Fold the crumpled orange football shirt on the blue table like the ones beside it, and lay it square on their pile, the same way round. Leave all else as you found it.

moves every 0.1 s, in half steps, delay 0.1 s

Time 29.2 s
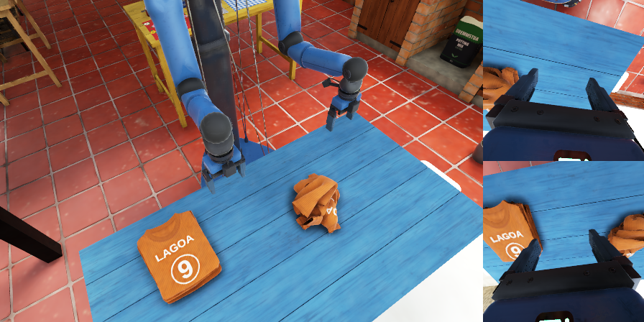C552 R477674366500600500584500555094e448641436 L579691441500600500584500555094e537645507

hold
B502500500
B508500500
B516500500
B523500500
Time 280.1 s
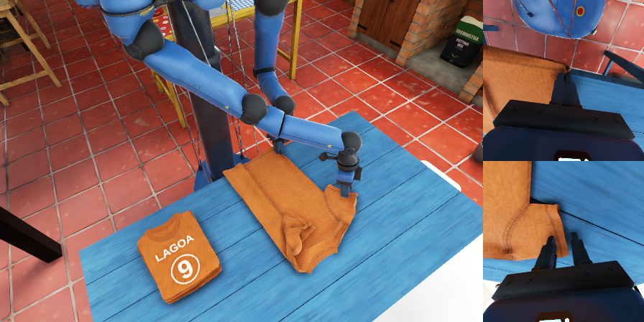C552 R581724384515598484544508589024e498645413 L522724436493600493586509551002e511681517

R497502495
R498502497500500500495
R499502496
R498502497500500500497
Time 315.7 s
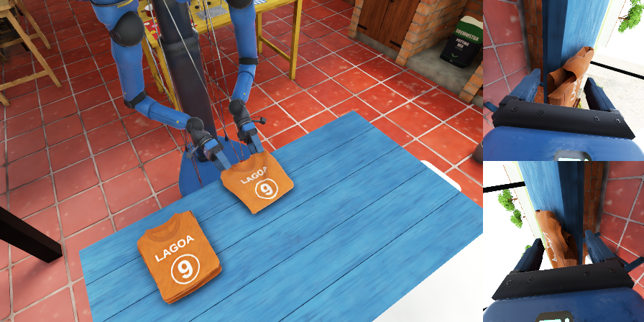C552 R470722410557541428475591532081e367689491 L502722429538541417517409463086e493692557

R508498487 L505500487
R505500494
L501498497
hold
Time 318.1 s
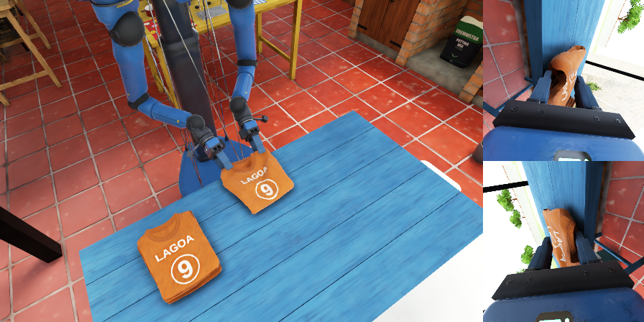C552 R473716407556541429475591533041e371690490 L504716425538541417517409463040e492693554

R500502500500500500494 L500500500500500500494
R498504501 L501502502
R498504501500500500494 L499504503500500500494
R498504504 L499506503
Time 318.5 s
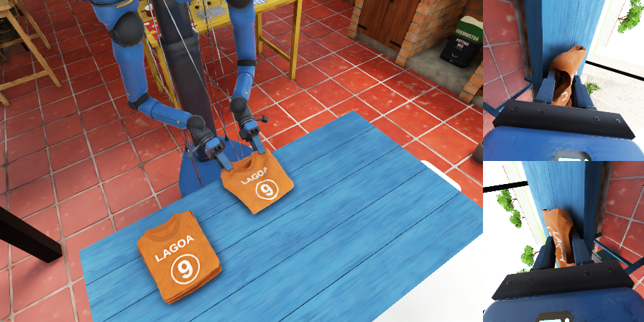C552 R473716407556541429475591533029e371691490 L505716425538541417517409463028e492693553

R498506504500500500493 L498506501500500500490
R498506501 L498506501500500500490
R498504501500500500490 L499504503499500498495
R497504502500500500490 L499504503
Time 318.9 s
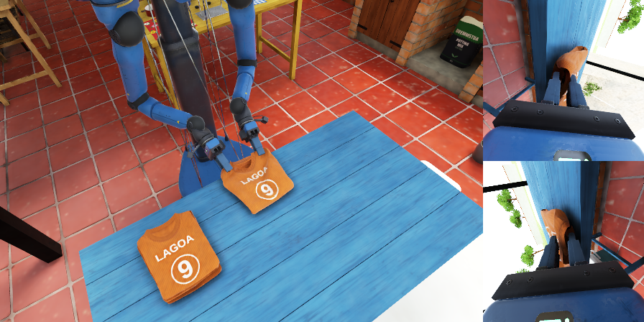C552 R472717407557541429475591533015e371690491 L504717426538541417517409463018e492693554

R497506502500500500497 L498506504500500500491
R498506501
R499504503500500500494 L498504501500500500491
R499502503 L498504501500500500495
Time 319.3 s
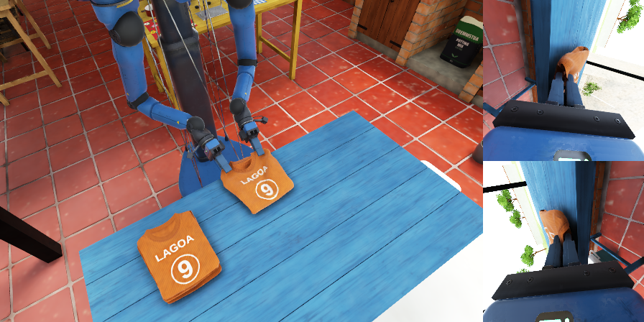C552 R472718408556541429475591533006e370690491 L504718426538540417517409463009e492692554

R498502501 L499504503
R500502500
R500502500
hold
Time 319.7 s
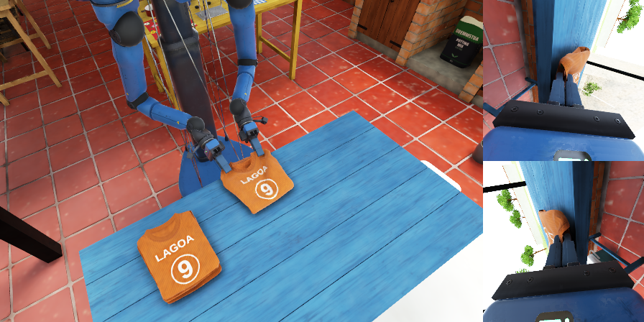C552 R472719408557541429475591533006e370690491 L504719427538540417517409463006e492692555

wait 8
R500494500 L500496500
R500490500 L500492500
R502486499497500499500 L502486499
R502484499 L501484497
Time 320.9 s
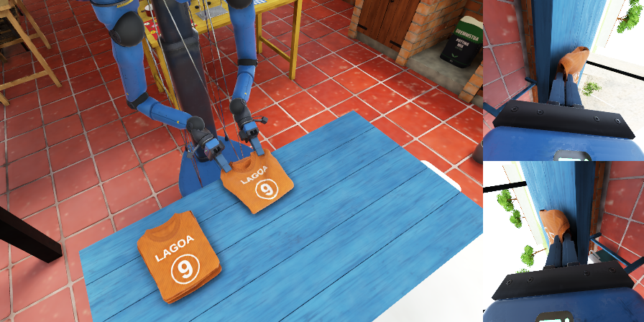C552 R472718408557541429475591533006e370690491 L504718427538540417517409463006e492692555

R502480496500500500500 L502480496503502501500
R504478495 L504478495
R505474494503500501500 L505474494
R504470492 L504470492501500502500
